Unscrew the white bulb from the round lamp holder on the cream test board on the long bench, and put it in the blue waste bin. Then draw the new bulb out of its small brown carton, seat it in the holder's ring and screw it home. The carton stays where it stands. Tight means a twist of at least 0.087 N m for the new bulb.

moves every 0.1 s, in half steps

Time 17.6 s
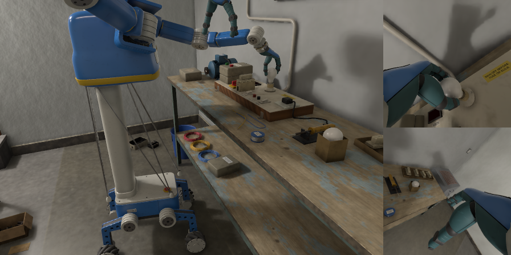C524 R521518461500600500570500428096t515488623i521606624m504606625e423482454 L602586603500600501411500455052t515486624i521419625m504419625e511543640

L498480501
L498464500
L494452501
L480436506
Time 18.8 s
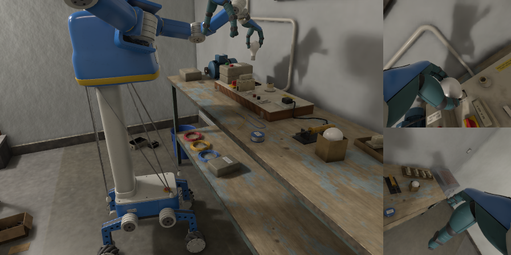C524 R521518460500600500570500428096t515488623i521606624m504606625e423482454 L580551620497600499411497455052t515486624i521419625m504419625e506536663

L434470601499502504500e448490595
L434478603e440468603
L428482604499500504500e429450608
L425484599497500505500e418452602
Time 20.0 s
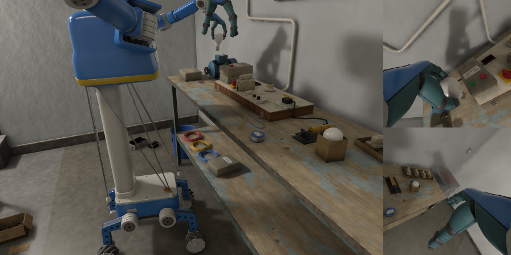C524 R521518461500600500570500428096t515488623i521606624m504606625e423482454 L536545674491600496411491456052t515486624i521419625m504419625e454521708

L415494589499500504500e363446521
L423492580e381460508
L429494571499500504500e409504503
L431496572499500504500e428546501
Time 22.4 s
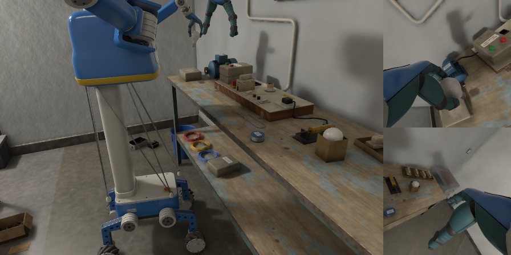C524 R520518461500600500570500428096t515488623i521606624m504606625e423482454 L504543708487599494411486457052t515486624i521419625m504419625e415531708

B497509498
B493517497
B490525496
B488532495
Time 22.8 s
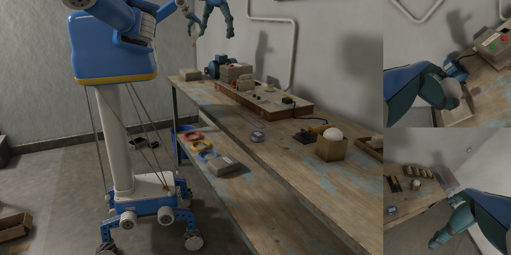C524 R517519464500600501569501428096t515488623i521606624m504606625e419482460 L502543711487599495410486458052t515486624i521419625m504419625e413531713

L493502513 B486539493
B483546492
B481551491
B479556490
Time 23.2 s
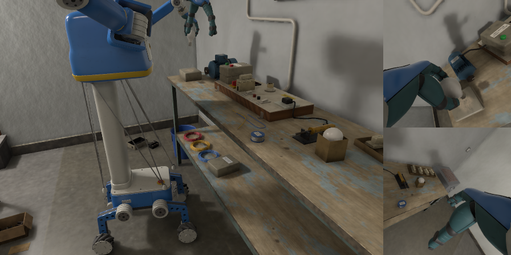C524 R505518480500600500567500426096t515488623i521606624m504606625e408482476 L496543727487599494410486460052t515486624i521419625m504419625e407531730

B477560489
B476564488
B475567488
B474569488
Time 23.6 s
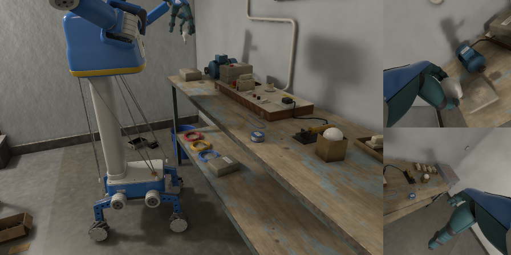C524 R488518501500600500565500424096t515488623i521606624m504606625e391482501 L487543749487599495408486463052t515486624i521419625m504419625e398531755

B473571487
B473572487
B474571487
B474569488
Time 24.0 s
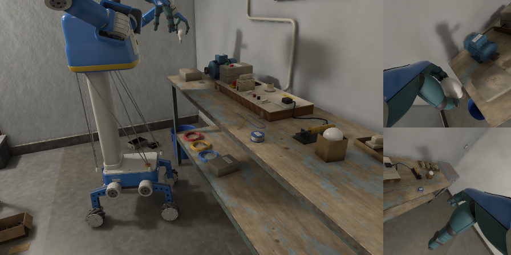C524 R470518527500600500562500422096t515488623i521606624m504606625e373482529 L478543774487599495407486466052t515486624i521419625m504419625e390531783

B475568488
B476565488
B477562488
B478557490
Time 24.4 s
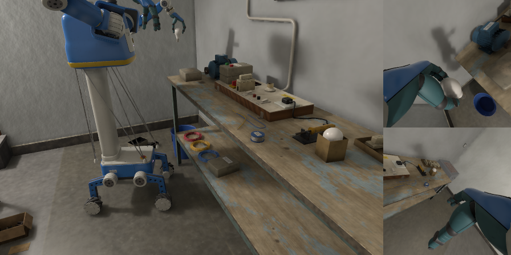C524 R455518551500600500559500420096t515488623i521606624m504606625e358482556 L471544798487599495406486469052t515486624i521419625m504419625e383531809

B480553491
B482546492
B484541492
B487534494
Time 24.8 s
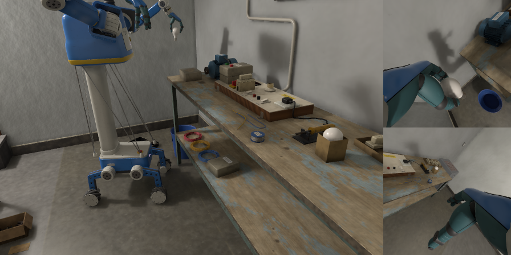C524 R444517569500600500557499418096t515488623i521606624m504606625e347482576 L466544815487599496405486472052t515486624i521419625m504419625e379530828

B490527495
B493519496
B496512498
hold
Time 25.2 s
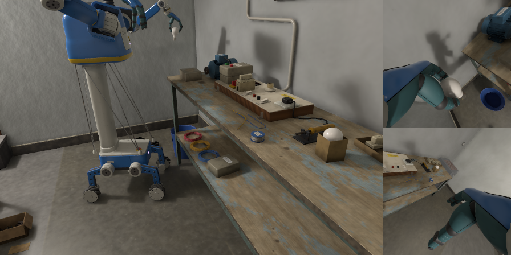C524 R439517576500600500556499417096t515488623i521606624m504606625e342482585 L464544823487599496405486473052t515486624i521419625m504419625e377530837

hold
hold
hold
hold
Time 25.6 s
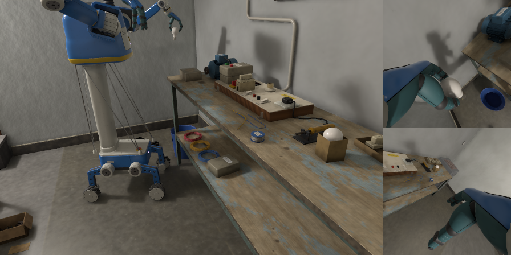C524 R439518575500600500556500417096t515488623i521606624m504606625e342482585 L465543821486599496405486473052t515486624i521419625m504419625e377530837

hold
hold
hold
hold
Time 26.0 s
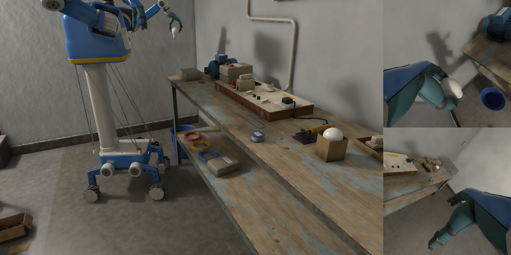C524 R439518576500600500557500418096t515488623i521606624m504606625e342482585 L465543822487599496405486473052t515486624i521419625m504419625e377531837

hold
hold
R498502500 L498500500
R498508500e500510500 L498508500e500510500
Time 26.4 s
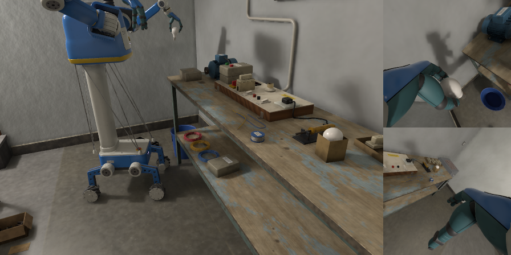C524 R439518576500600500557500418096t515488623i521606624m504606625e342482585 L465544822487599496405486473052t515486624i521419625m504419625e377531837

R498516500e500520500 L498516500e500518500
R496524499e500528500 L498524500e500528500
R498530500e500534500 L498526500e500532500
R499536498e500540500 L498534500e500540500
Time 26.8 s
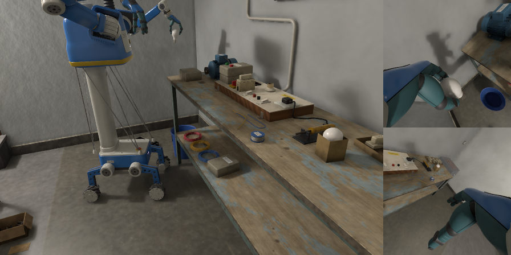C524 R439524576500600500557500417096t515488623i521606624m504606625e342486585 L465549822487599496405486473052t515486624i521419625m504419625e377535837

R499544498e500546500 L499542498e500546500
R498550500e500546500 L498550500e498550500
R498558500e498546501 L499556498e496554499
R498554500e498546501 L498554500e496552499
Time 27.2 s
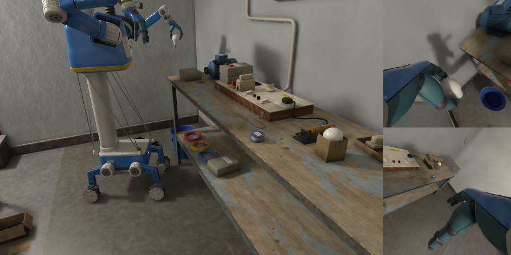C524 R439532576500600500557500417096t515488623i521606624m504606625e342495585 L465558822487599496405486473052t515486624i521419625m504419625e376545837

R496546499e500548502 L498546500e500548500
R498544500e500550500 L498544500e500548500
R498548500e500550500 L498546500e500550500
R499548498e500548500 L499548498e500550500
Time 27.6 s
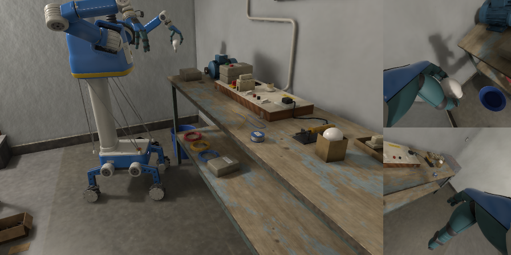C524 R439543576500600500556500417096t515488623i521606624m504606625e342504586 L465569822487599496405486473052t515486624i521419625m504419625e376554837

R498544500e500548500 L499544498e500548500
R498544500e500548500 L498542500e500546500
R498546500e500548500 L498544500e500548500
R498546500e500548500 L498544500e500548500
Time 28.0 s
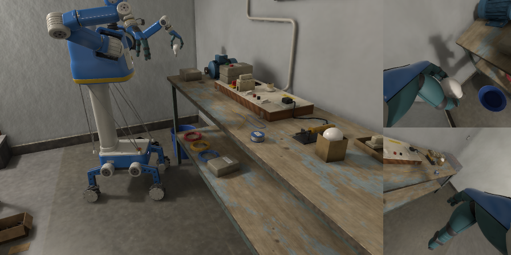C524 R439553576500600500556500417096t515488623i521606624m504606625e342513586 L465578822487599496405486473052t515486624i521419625m504419625e376563837

R498546500e500548500 L498546500e500550500
R498544500e500548500 L498544500e500548500
R499548498e500548500 L498548500e498550500
R499546498e500548500 L498546500e500546500
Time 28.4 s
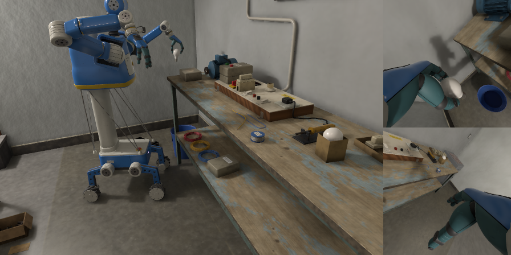C524 R439562576500600500557500417096t515488623i521606624m504606625e342523586 L465587822487599496405486473052t515486624i521419625m504419625e376573837

R498546500e500548500 L498544500e500546500
R498546500e500548500 L498544500e500548500
R498546500e500548500 L498544500e500548500
R498544500e500548500 L498544500e500548500
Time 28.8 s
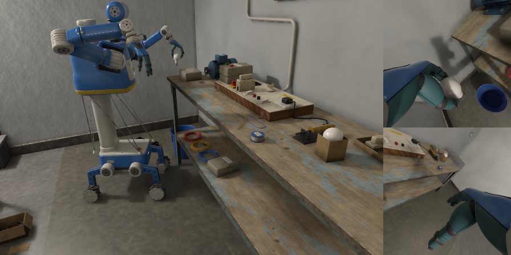C524 R439570576500600500556500417096t515488623i521606624m504606625e342532586 L465595822487599496405486473052t515486624i521419625m504419625e376582837

R498546500e500550500 L499546498e500548500
R498546500e500550500 L498546500e500548500
R498548500e500550500 L498546500e500550500
R498548500e500550500 L498546500e500550500
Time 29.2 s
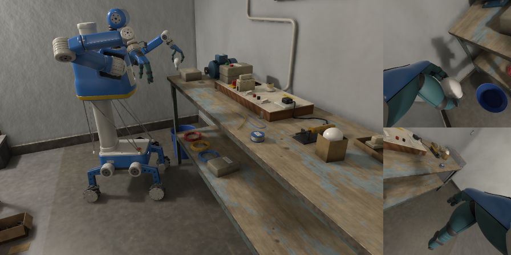C524 R439580576500600500557500417096t515488623i521606624m504606625e342541586 L464606822487599496405486473052t515486624i521419625m504419625e376591837

R498550500e500550500 L498548500e500552500
R498546500e500550500 L498544500e500548500
R498546500e500550500 L498544500e502548500
R498548500e500550500 L499548498e500550500
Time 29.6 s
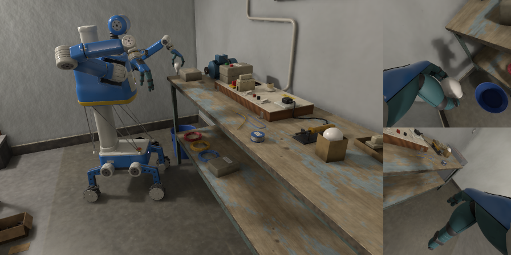C524 R439590576500600500557500418096t515488623i521606624m504606625e342551586 L464615822487599496405486473052t515486624i521419625m504419625e376600837

R499548498e500550500 L499548498e500550500
R499550498e500550500 L500548500e500550500
R498548500e500550500 L500546500e500550500
R498548500e500550500 L498546500e500550500
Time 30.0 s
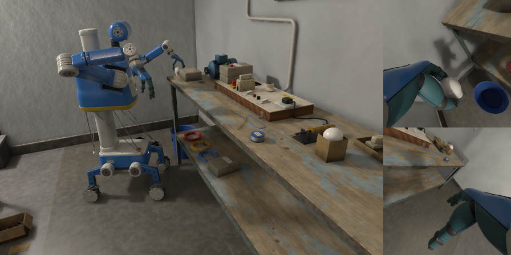C524 R439599576500600500556500417096t515488623i521606624m504606625e342560586 L465625822487599496405486473052t515486624i521419625m504419625e376610837

R498548500e500550500 L498548500e500550500
R498548500e500550500 L498546500e500550500
R498546500e500550500 L498546500e500550500
R498546500e500550498 L498544500e500548500
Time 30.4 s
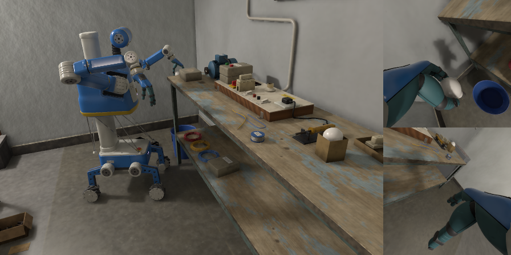C524 R439608576500600500556500417096t515488623i521606624m504606625e342570586 L464633822487599496405486473052t515486624i521419625m504419625e376619837

R498544500e500548498 L498544500e500546500
R498538500e502544499 L500538500e502542500
R498532500e502542500 L500530500e504538501
R498524500e502536499 L498522500e504530501
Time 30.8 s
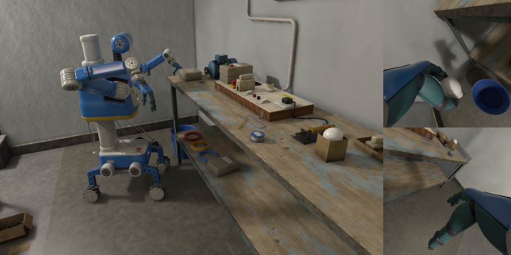C524 R439616576500600500557500418096t515488623i521606624m504606625e342578585 L465642822487599496405486473052t515486624i521419625m504419625e377628837

R498516500e502526499 L498514500e502522500
R500508498 L498506500
hold
hold
hold
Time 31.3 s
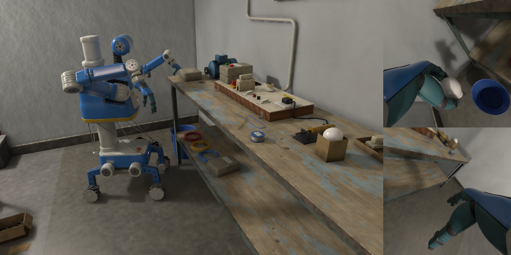C524 R439618576500600500557500418096t515488623i521606624m504606625e342582585 L464643822487599496405486473052t515486624i521419625m504419625e377631837

hold
L499514496500498502500
L499534494
L500568490497494505500
L501596488496492507500
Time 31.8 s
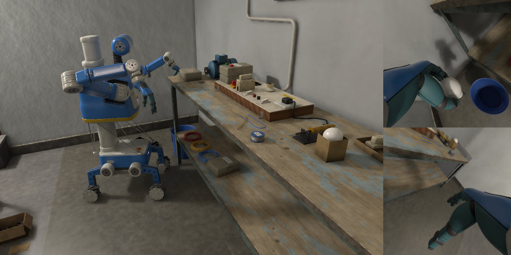C524 R439618576500600500557500418096t515488623i521606624m504606625e342582585 L465649821485599495405484471052t515486624i521419625m504419625e376633837

L501616486496488509500
R498498500 L502618484496488509500
L502618484496488509500
L502618484496490509500
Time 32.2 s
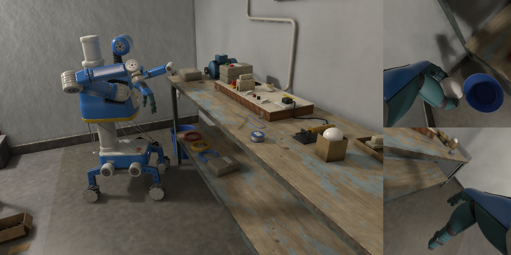C524 R439618576500600500556500417096t515488623i521606624m504606625e342582585 L465672818479597491409477465052t515486624i521419625m504419625e374639835

L504616484496490509500
L504616484496490509500
L502616484496488509500
L501618486496488509500
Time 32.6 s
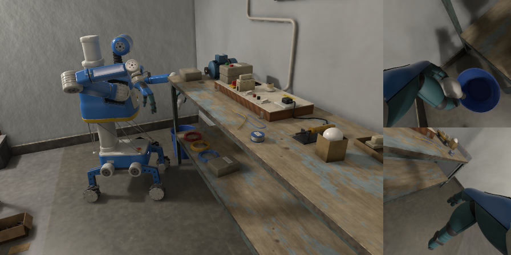C524 R439618576500600500557500418096t515488623i521606624m504606625e342582585 L465695815473595486414470459052t515486624i521419625m504419625e376647833

L501618486496490509500
L503618488496490509500
L500618490496490509500
L500616492496488509500
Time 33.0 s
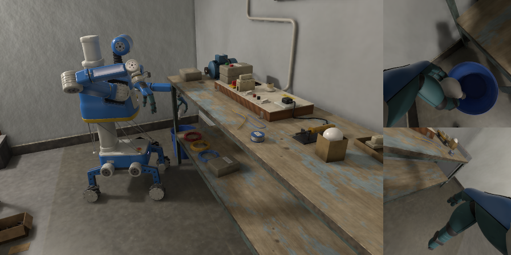C524 R439618576500600500557500418096t515488623i521606624m504606625e342582585 L466718813468593481419463455052t515486624i521419625m504419625e379658828

L499616494497492505500i499515498
L501618496499494504500
L500618498
L500616498
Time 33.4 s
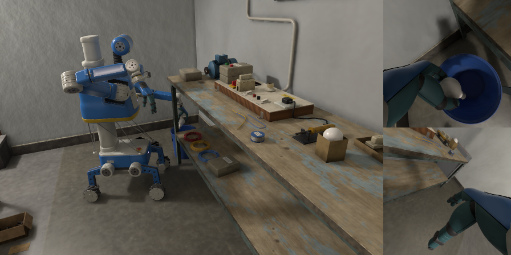C524 R439618576500600500557500417096t515488623i521606624m504606625e342582585 L466741811465591478423459452052t515486624i521419625m504419625e382668821

L500616498
L498618500
L500618500t501480496
L498618500
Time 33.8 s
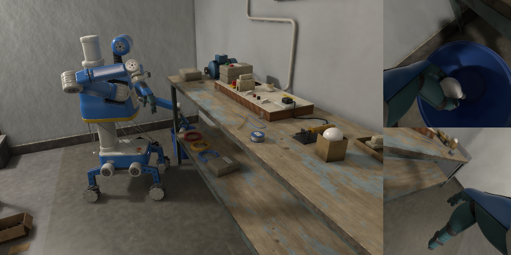C524 R439618576500600500557500418096t515488623i521606624m504606625e342582585 L466764811465591478423459452052t515486624i521419625m504419625e387677813

L500616500
L500616502500500498500m501505500
L500608500
L498602500
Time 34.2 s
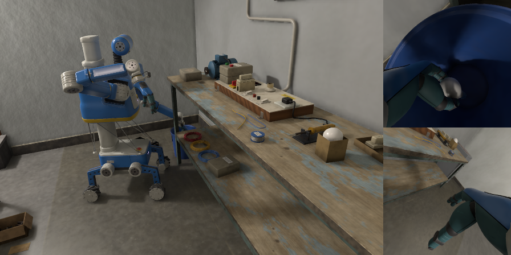C524 R439618576500600500557500418096t515488623i521606624m504606625e342582585 L466786811465591478423459452052t515486624i521419625m504419626e396684802

L500584502
L500566502
L500544502e569500453
L498528501e556496462
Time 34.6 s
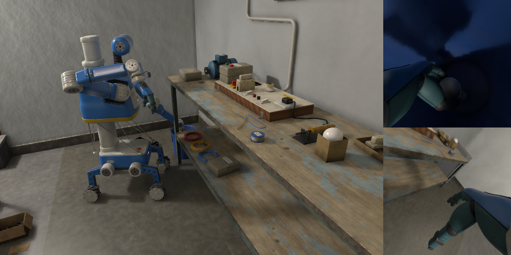C524 R439618576500600500557500418096t515488623i521606624m504606625e342582585 L466799811465591478422459452052t515486624i521419625m504419626e411685791

Le534496479
Le515498489
R498498501 L500498500e502500499
Le500502500
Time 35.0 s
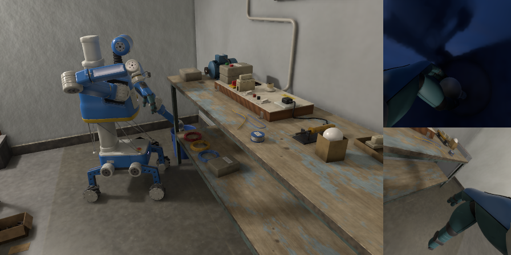C524 R439618576500600500557500418096t515488623i521606624m504606625e342582585 L466802811466591479422459452052t515486624i521419625m504419626e415685788

hold
hold
Lt501485498i500512499m500505499
Lt500495500i500504500m500502500
Lt500501500i500499500m500499500
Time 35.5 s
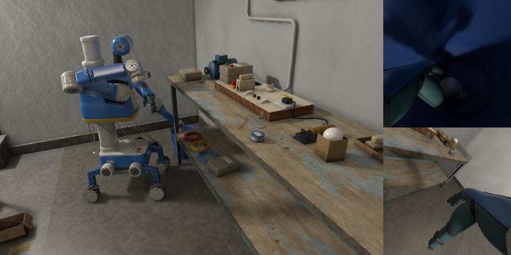C524 R439618576500600500556500417096t515488623i521606624m504606625e342582585 L466802811466591479422459452053t515487624i521418625m504419626e415685788

Lt500503500i500497500m500496500
Lt500504500i500495500m500494500
Lt500509500i500492500m500492500
Lt500507500i500494500m500496500
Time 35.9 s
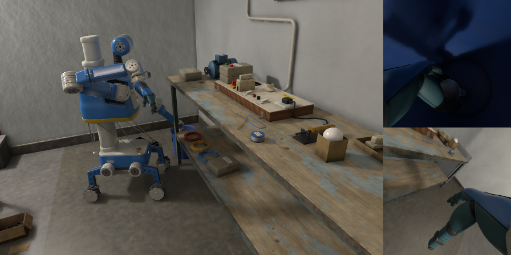C524 R439618576500600500557500417096t515488623i521606624m504606625e342582585 L466802811466591479422459452067t515493624i521411625m504412626e415685788

Lt500504500i500498500
L500496500i500501500
L500484502
L500466502t501499500i500501500
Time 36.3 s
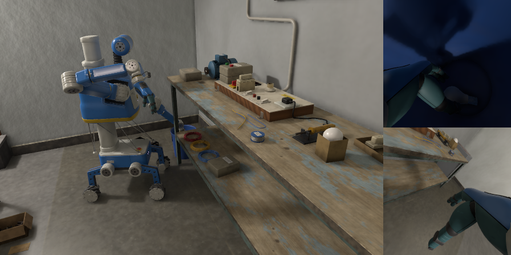C524 R439618576500600500557500418096t515488623i521606624m504606625e342582585 L466801811465591479422459452069t515495624i521411625m504411626e413685789

L500438500
L500414498
L498396500
L500384500e433466572
